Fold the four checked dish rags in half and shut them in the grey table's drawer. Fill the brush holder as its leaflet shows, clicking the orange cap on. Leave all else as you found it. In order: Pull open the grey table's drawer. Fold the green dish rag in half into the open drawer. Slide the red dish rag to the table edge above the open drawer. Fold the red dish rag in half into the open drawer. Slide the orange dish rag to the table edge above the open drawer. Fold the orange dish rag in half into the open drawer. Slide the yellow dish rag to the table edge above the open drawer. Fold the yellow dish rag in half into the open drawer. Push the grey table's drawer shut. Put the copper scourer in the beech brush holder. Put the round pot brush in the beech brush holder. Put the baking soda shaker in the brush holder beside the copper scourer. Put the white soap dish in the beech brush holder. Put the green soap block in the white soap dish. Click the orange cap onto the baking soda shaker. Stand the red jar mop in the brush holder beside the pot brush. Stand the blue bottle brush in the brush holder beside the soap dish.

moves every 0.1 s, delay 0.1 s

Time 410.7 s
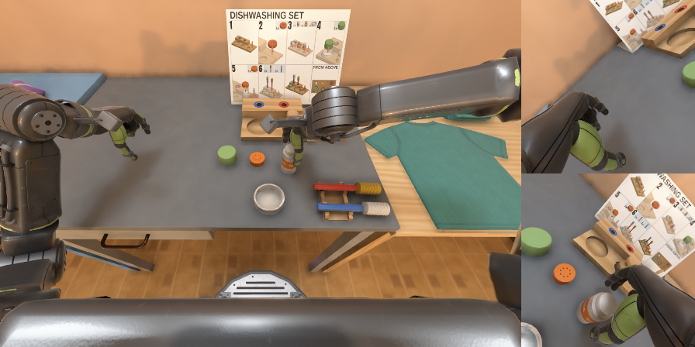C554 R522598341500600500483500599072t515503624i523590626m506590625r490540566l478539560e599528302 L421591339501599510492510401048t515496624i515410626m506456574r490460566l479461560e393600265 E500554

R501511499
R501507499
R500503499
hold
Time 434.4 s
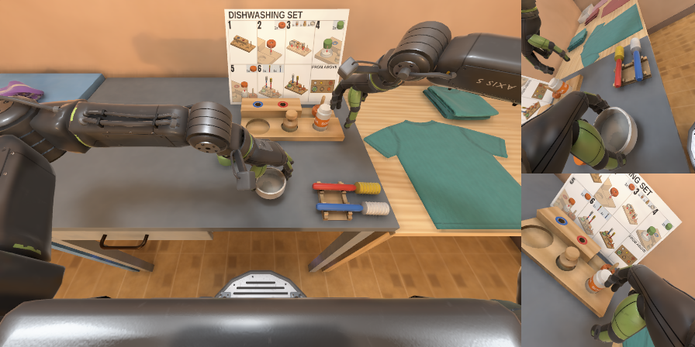C554 R555583360500600500486500599066t515506625i523587625m506587625r490540566l479539560e615530283 L505600317500600500409500458072t515497625i524409625m506410625r490458556l478458551e406551305 E500554

L495491530e500494500
L495494529e502498501
Re500498500 L496496528e503500502
L496498527e504502503
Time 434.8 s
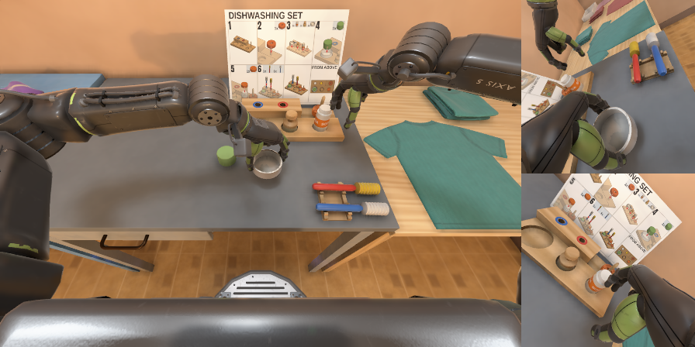C554 R554582359500600500485500599066t515506625i523587625m506587625r490540566l479539560e614529283 L501596329500600500410500457072t515497625i524409625m506410625r490458556l478458551e404548303 E500554

L496499526e504503503
L496498526e505502503
L496498526e507502504
L496498527e507502504
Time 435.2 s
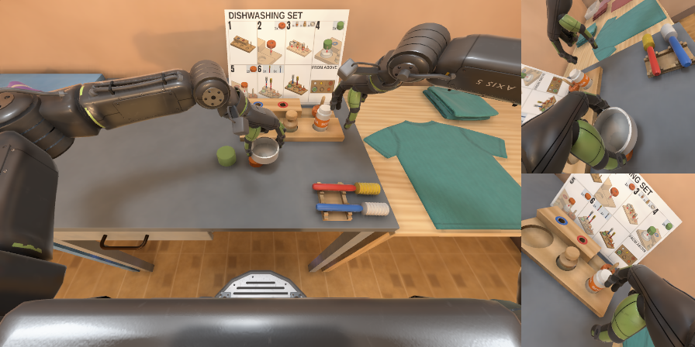C554 R554583359500600500485500599066t515506625i523587625m506587625r490540566l479539560e614529282 L500596341500600500409500457072t515497625i524409625m506410625r490458556l478458551e407549304 E500554

L496499526e508502504
L496498527
L497498526
L496498526
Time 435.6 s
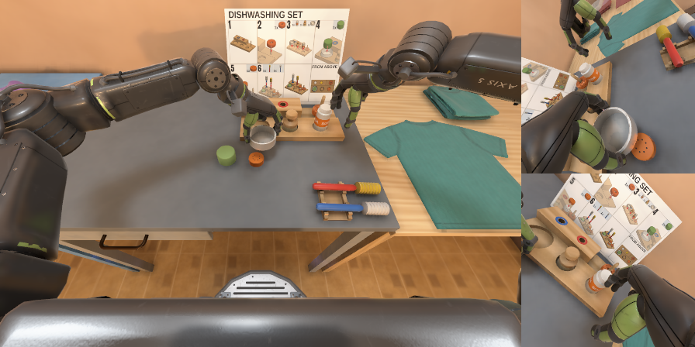C554 R554582359500600500485500599066t515506625i523587625m506587625r490540566l479539560e614528282 L498595353500600500409500458072t515497625i524409625m506410625r490458556l478458551e410549306 E500554

L496499527
L496500527t502479499r500499500l500500499
L496501528
L496503528
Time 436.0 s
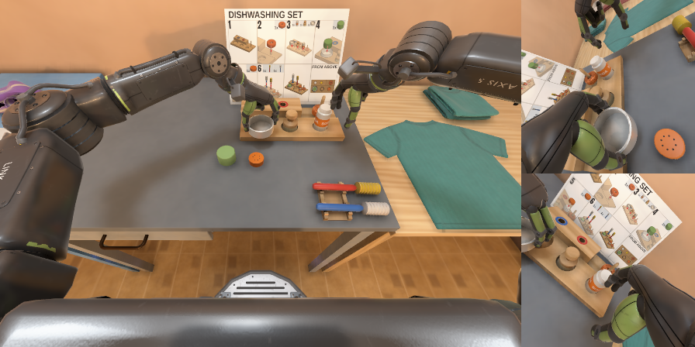C554 R554582359500600500485500599066t515506625i523587625m506587625r490540566l479539560e614528282 L496596365500600499410500457072t516497625i524409625m506410625r490458556l478458551e416551308 E500554

L496505526
L496508521
L497509515
L498510508501500499500
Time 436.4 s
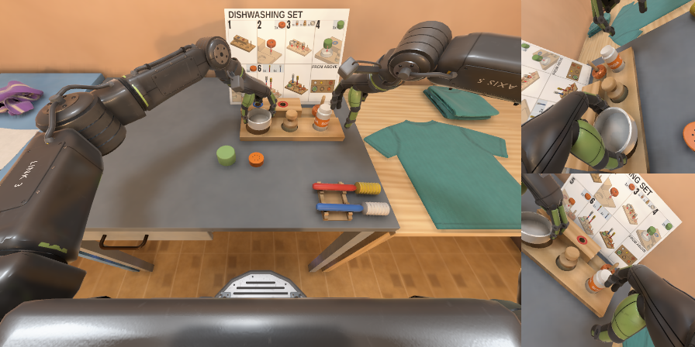C554 R554582359500600500485500599066t515506625i523587625m506587625r490540566l479539560e614528282 L495599376500600499409500458072t516497625i524409625m506410625r490457556l478458551e424554311 E500554

L499510504e505504501
L498507501
hold
hold
